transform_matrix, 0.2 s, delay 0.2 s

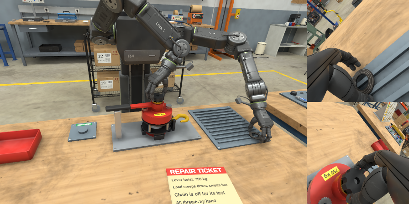R 463 -1 183, 0 0 -100, 32 -95 0, 45, tips 8 10 104, 21 68 105, 6 68 105, -9 36 47, -18 35 43. L 594 419 23, 0 0 -100, -100 -1 0, 62, tips 13 -2 104, 20 -76 106, 5 -77 105, -8 -34 55, -18 -33 50. Base. Camera 1068 -187 508, -84 24 -49, 25 97 4
right matrix: 0.947 0.321 0.002 0.463 0.321 -0.947 0.003 -0.001 0.003 -0.003 -1.000 0.183; gripper: 0.045; thumb: 0.008 0.010 0.104; index: 0.021 0.068 0.105; middle: 0.006 0.068 0.105; ring: -0.009 0.036 0.047; little: -0.018 0.035 0.043
left matrix: 0.005 -1.000 -0.002 0.594 -1.000 -0.005 0.004 0.419 -0.004 0.002 -1.000 0.023; gripper: 0.062; thumb: 0.013 -0.002 0.104; index: 0.020 -0.076 0.106; middle: 0.005 -0.077 0.105; ring: -0.008 -0.034 0.055; little: -0.018 -0.033 0.050
base: 0.000 0.000 0.000

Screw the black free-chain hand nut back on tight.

right matrix: 0.927 0.376 0.000 0.463 0.376 -0.927 0.002 -0.001 0.001 -0.001 -1.000 0.183; gripper: 0.047; thumb: 0.008 0.009 0.104; index: 0.021 0.069 0.105; middle: 0.006 0.070 0.105; ring: -0.009 0.035 0.047
left gripper: 0.061; thumb: 0.012 -0.002 0.105; index: 0.020 -0.077 0.105; ring: -0.008 -0.034 0.056
